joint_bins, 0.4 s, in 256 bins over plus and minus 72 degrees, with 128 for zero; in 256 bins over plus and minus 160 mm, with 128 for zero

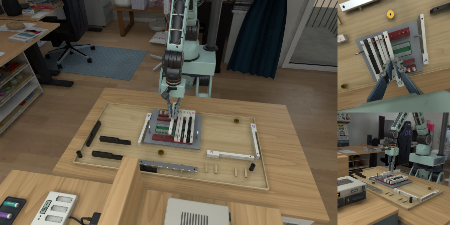R joints 4 24 0 122 0 34 -3, 434 -24 107, 0 1 -100, -2 -100 -1, 11. Torso joints 320. Base. Camera 1150 57 779, -73 -10 -68, -14 99 0

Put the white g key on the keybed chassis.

128 129 128 128 128 127 128 1 128 128 128 128
